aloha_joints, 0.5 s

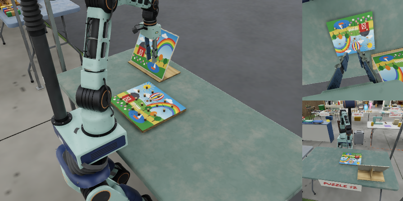R joints -34 19 -9 96 3 65 20, 459 215 302, 0 0 -100, -6 100 0, 34. Torso joints 330. Base. Camera -312 -888 1019, 46 66 -59, 81 -59 -3
[-0.591, 0.325, -0.159, 1.674, 0.058, 1.142, 0.355, 0.25, 0.330, 0.000, 0.000, 0.000]

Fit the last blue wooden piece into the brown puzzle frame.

[-0.529, 0.352, -0.143, 1.579, 0.050, 1.216, 0.145, 0.25, 0.330, 0.000, 0.000, 0.000]
